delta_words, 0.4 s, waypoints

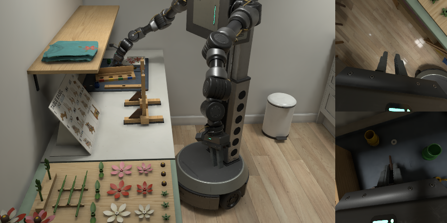R -416 928 2229, -62 79 -3, -4 0 100, 12. L 192 778 938, 13 95 -29, -53 32 79, 20. Base. Camera 1734, 0 51 86, 100 -1 0

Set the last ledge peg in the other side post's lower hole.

R right 3 up 43 near 12 tipaway 0 close 6 L right 0 B500500500
